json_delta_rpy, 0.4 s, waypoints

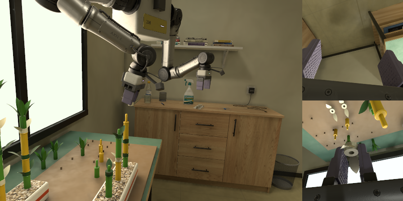R 246 -363 302, -28 -10 -96, 31 -95 0, 20. L 273 264 309, 0 0 -100, 0 -100 0, 94. Base. Camera 758 -923 441, -58 79 -18, 80 60 4

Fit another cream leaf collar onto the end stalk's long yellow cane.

{"right": {"position": {"x": 15.1, "y": -29.5, "z": -0.7}, "rotation": {"roll": 0.3, "pitch": 0.2, "yaw": 0.1}, "grip": 0.00}, "left": {"position": {"x": 0.0, "y": -0.1, "z": -0.3}}}
